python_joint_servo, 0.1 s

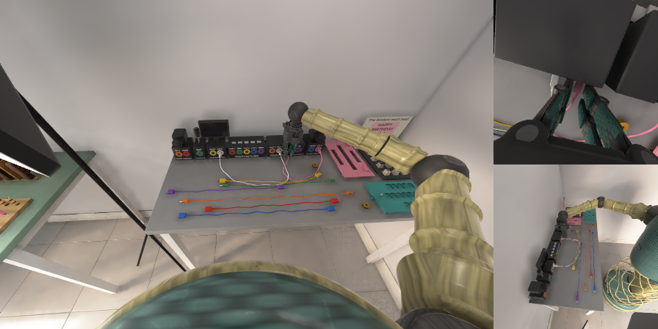R joints 78 48 101 96 -99 -92 47, 799 -257 61, 4 0 -100, 1 -100 0, 21. Torso joints 594. Base. Camera 132 -5 645, 71 -3 -71, -5 -100 0
arm.servo_j([1.367, 0.838, 1.761, 1.679, -1.729, -1.598, 0.813])
arm.gripper.move(0.021)
torso.move(0.594)
base.move(0.000, 0.000, 0.000)

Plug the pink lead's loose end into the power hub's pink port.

arm.servo_j([1.388, 0.846, 1.764, 1.697, -1.712, -1.615, 0.823])
arm.gripper.move(0.023)
